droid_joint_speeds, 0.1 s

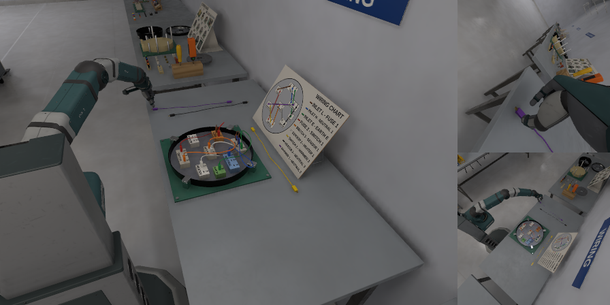R joints 26 70 50 21 -21, 756 -343 43, -4 -22 -97, 99 -17 0, 14, tips 15 26 124, 15 67 126, 7 43 74. Torso joints 625. Base. Camera -561 -259 766, 71 -28 -65, -36 -93 0

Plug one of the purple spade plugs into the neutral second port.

[0.02, 0.14, -0.09, -0.05, -0.02, 0.90, 0.006, 0.029, -0.005, 0.005, -0.038, -0.010, 0.000, 0.000, 0.000, 0.000, 0.000, 0.000, 0.00]
